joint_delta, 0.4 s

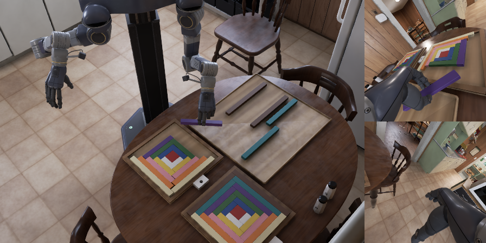R joints 99 75 -55 129 70 -102 43, 332 -401 264, 0 0 -100, 88 -48 0, 96, tips 15 -12 123, 21 106 124, 4 106 125, -13 107 122, -28 104 102. L joints 54 1 -48 119 20 -75 -17, 451 167 72, 17 -12 -98, -95 26 -19, 19, tips 15 -30 124, 23 -63 126, 6 -63 125, -11 -42 56, -22 -42 51. Torso joints 514. Base. Camera 1575 -97 1434, -64 10 -76, 21 98 -5

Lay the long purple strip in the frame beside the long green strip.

R500501501500501499500500 L504603458410673536402485t502481494i499510497m500507497r500500500l501500500 B500500500
